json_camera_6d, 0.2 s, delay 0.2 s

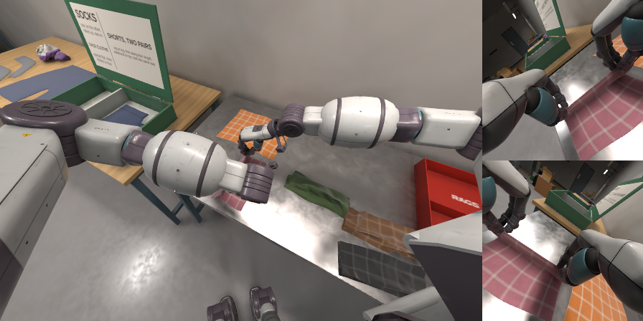R 31 -36 741, -10 55 83, -91 -39 15, 0, tips 21 54 151, 30 69 154, 6 67 153. L -59 92 649, -8 52 85, 77 58 -28, 0, tips 22 -53 151, 30 -70 154, 6 -67 153. Base. Head -14 54. Camera 673, 0 -58 -81
{"right": {"position": [0.031, -0.036, 0.741], "rotation": [-0.402, 0.742, -0.536, -0.910, -0.387, 0.146], "gripper": 0.000, "thumb": [0.021, 0.054, 0.151], "index": [0.030, 0.069, 0.154], "middle": [0.006, 0.067, 0.153]}, "left": {"position": [-0.059, 0.092, 0.649], "rotation": [0.635, -0.630, 0.446, 0.768, 0.576, -0.280], "gripper": 0.000, "thumb": [0.022, -0.053, 0.151], "index": [0.030, -0.070, 0.154], "middle": [0.006, -0.067, 0.153]}, "base": [0.000, 0.000, 0.000], "head": [-0.250, 0.951]}

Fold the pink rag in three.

{"right": {"position": [0.057, -0.013, 0.747], "rotation": [-0.401, 0.742, -0.538, -0.903, -0.418, 0.097], "gripper": 0.000, "thumb": [0.025, 0.079, 0.140], "index": [0.029, 0.049, 0.145], "middle": [0.006, 0.060, 0.150]}, "left": {"position": [-0.032, 0.117, 0.654], "rotation": [0.636, -0.626, 0.451, 0.761, 0.605, -0.232], "gripper": 0.000, "thumb": [0.025, -0.078, 0.140], "index": [0.029, -0.049, 0.146], "middle": [0.006, -0.061, 0.149]}, "base": [0.000, 0.000, 0.000], "head": [-0.248, 0.951]}
